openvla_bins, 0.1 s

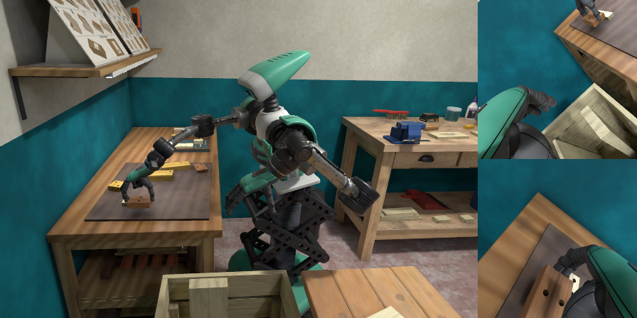R -370 145 1143, -2 93 38, -100 -1 -3, 78, tips 15 -1 124, 23 91 125, 7 92 125, -10 40 59, -21 40 53. L 35 137 850, -4 92 38, 100 7 -6, 96, tips 15 12 123, 21 -106 124, 4 -106 125, -13 -107 122, -28 -104 102. Base. Camera 649, 3 -92 -38

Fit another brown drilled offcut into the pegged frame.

128 118 146 128 128 128 167 128 128 128 128 128 128 128 128 128 128 128 128 128 128 128 128 128 128 128 128 128 255 128 128 128 128 128 128 128 128 128 128 128 128 128 128 128 128 128 128
